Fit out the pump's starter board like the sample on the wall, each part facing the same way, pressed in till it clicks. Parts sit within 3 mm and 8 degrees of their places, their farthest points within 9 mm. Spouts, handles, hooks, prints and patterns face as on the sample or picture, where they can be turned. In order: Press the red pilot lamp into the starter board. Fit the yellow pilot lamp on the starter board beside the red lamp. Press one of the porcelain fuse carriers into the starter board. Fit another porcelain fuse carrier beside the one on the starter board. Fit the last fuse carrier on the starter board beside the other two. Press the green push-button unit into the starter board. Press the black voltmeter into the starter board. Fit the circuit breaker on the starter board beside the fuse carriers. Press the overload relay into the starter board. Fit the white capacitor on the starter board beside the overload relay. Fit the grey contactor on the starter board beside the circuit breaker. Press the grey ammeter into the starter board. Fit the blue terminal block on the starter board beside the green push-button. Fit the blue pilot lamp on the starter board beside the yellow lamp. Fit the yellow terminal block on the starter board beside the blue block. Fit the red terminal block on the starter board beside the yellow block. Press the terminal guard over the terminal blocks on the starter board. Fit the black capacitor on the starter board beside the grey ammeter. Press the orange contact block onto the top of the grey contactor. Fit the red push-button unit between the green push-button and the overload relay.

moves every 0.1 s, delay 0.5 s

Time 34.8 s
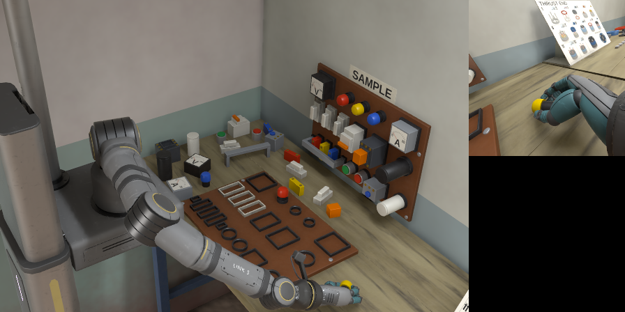C534 R566769501537554576590500457022t513521604i518555605m504556605e461699481

R502497499499500500500t501515496i499490497m500494498e533472526
Rt500501500i500499500m500499500
Rt500499500i500501500m500501500
Rt500499500i500502500m500502500
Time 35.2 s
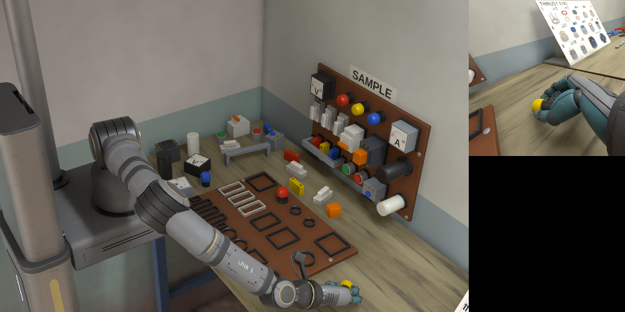C534 R566769501537553576590500457022t513521604i518555605m504556605e468693484

Rt500499500i500502500m500502500
Rt500498500i500502500m500503500
Rt500494500i500508500m500507500
Rt500490500i500513500m500512500
